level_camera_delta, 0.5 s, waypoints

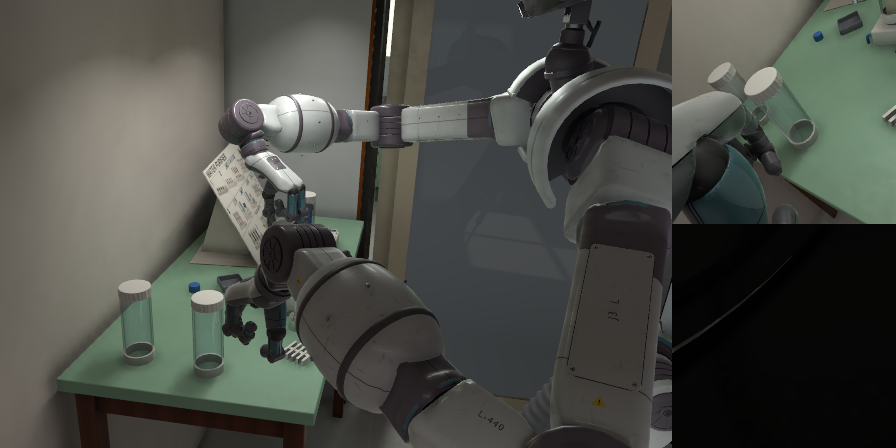R -94 457 1226, 2 100 1, 78 -1 -62, 35, tips 21 20 153, 21 96 155, 9 55 93. L -106 529 809, 0 100 0, 74 0 -67, 18, tips 24 -31 133, 25 -86 136, 9 -54 93. Base. Camera 663, 2 34 94, 100 -6 0

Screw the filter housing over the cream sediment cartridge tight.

R501501502500567500482t502530494i504470494m500499496 L500500500500500500501t500500500i500501499m500500500 B500500500
